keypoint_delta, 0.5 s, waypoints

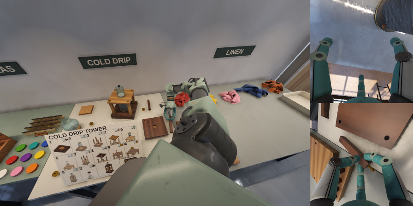R 124 663 516, -1 82 -57, 0 57 82, 14, tips 0 -12 144, 15 6 146, -16 7 146. L -355 323 -495, 0 100 0, 55 0 84, 142, tips 0 82 147, 71 -41 147, -71 -41 147. Base. Head -57 43. Camera 696, 0 69 73, 100 0 0

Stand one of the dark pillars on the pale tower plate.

R499410540502508512502492488t500501500i492498497m509497496 L500500501500500500500500500 B500500500
